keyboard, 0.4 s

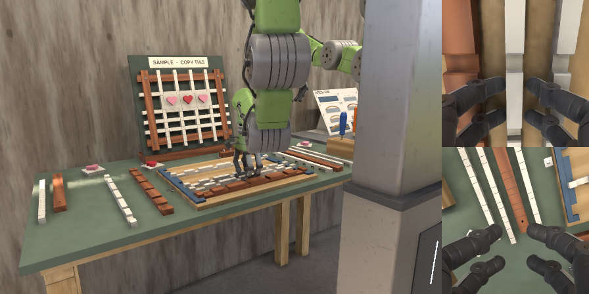R 318 105 1283, 0 100 0, -97 0 -23, 23, tips 18 -20 146, 18 19 147, -18 19 147, -18 -19 147. L 82 337 953, 0 100 1, -48 -1 88, 18, tips 19 17 146, 18 -17 145, -18 -16 146, -18 17 146. Base. Camera 1210, -1 24 97, 100 3 0

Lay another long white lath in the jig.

L> r2 z6 index 0 -3 1 middle 0 -2 0
